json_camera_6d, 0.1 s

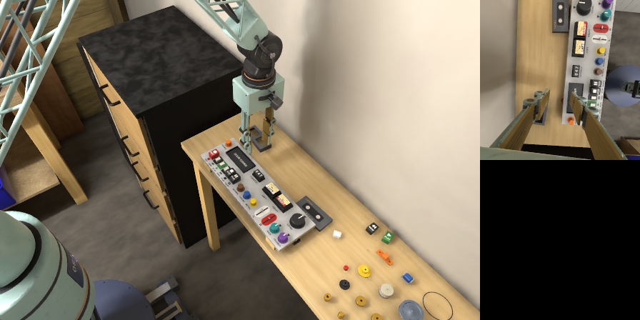R 54 -60 1125, 2 65 76, -85 41 -33, 57. Base. Camera 947, -2 -63 -78
{"arm": {"position": [0.054, -0.060, 1.125], "rotation": [0.523, 0.644, -0.558, -0.852, 0.411, -0.325], "gripper": 0.057}, "base": [0.000, 0.000, 0.000]}

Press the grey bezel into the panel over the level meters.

{"arm": {"position": [0.058, -0.099, 1.164], "rotation": [0.518, 0.655, -0.549, -0.855, 0.412, -0.316], "gripper": 0.057}, "base": [0.000, 0.000, 0.000]}
